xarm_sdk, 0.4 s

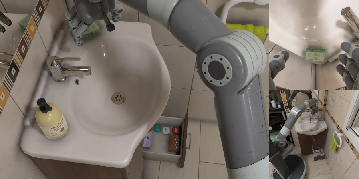R 775 -48 969, 30 -5 -95, 15 99 0, 115, tips 0 -70 176, 30 68 178, 0 68 178, -30 68 178. Camera 94 256 1709, 46 -29 -84, -59 -80 -5
arm.set_servo_cartesian([775.4, -47.9, 969.0, -180.0, 17.9, 171.1])
arm.set_gripper_position(642)
arm.move_thumb(0.0, -70.1, 175.8)
arm.move_index(30.3, 67.5, 177.8)
arm.move_middle(0.0, 68.2, 178.2)
arm.move_ring(-30.3, 67.9, 178.2)

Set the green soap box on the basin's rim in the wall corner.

finish()
